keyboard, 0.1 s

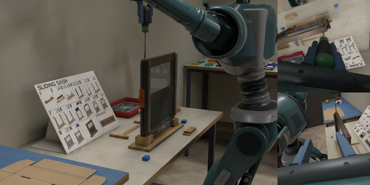R 303 74 1844, -43 21 -87, -90 0 45, 56. L 25 40 1503, 0 100 -1, -83 0 -55, 29. Base. Camera 558, 0 21 98, 100 0 0

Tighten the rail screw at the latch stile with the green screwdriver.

L> r2 x29
